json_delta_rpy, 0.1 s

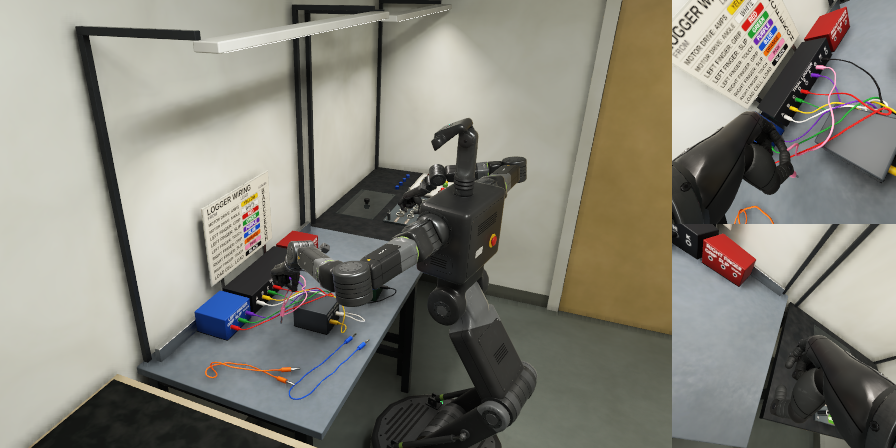R 399 -386 1000, 0 0 -100, 100 8 0, 16, tips 17 25 106, 17 69 107, 6 44 74, -10 40 66, -22 39 60. L 391 398 1000, 0 0 -100, -97 26 0, 0, tips 19 -41 106, 19 -50 107, 7 -45 62, -10 -43 56, -22 -41 51. Base. Camera -662 1469 1947, 56 -71 -43, -78 -62 -1

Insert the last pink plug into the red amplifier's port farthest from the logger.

{"left": {"position": {"x": 0.6, "y": -18.8, "z": 10.6}, "rotation": {"roll": 0.0, "pitch": 0.0, "yaw": -1.4}}}
